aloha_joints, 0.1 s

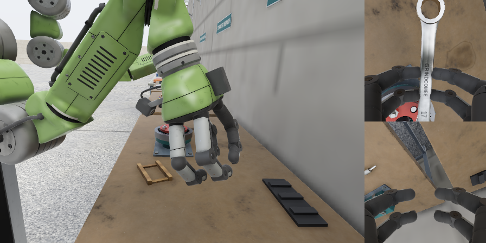R joints 18 19 4 116 117 151 39, 547 -351 198, 40 -14 -91, 48 87 8, 25, tips 18 -21 131, 18 21 130, -18 20 131, -18 -20 131. L joints 15 -8 66 53 143 114 -77, 582 330 135, 31 8 -95, 87 -43 25, 11, tips 18 14 129, 18 -12 129, -18 -14 129, -18 14 130. Torso joints 782. Base. Camera 470 -633 346, 7 96 -26, 100 -6 5
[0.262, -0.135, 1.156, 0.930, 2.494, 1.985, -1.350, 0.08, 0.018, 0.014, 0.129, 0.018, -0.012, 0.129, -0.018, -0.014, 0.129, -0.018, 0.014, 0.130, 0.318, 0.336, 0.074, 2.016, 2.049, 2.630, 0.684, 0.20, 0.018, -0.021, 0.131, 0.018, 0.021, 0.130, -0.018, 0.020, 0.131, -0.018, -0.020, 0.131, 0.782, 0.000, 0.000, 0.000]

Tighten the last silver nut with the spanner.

[0.274, 0.095, 1.079, 0.660, 2.431, 2.129, -1.444, 0.00, 0.018, 0.001, 0.121, 0.019, 0.010, 0.115, -0.017, 0.011, 0.113, -0.018, -0.010, 0.114, 0.317, 0.337, 0.073, 2.015, 2.049, 2.630, 0.685, 0.20, 0.018, -0.021, 0.131, 0.018, 0.021, 0.130, -0.018, 0.020, 0.131, -0.018, -0.020, 0.130, 0.782, 0.000, 0.000, 0.000]
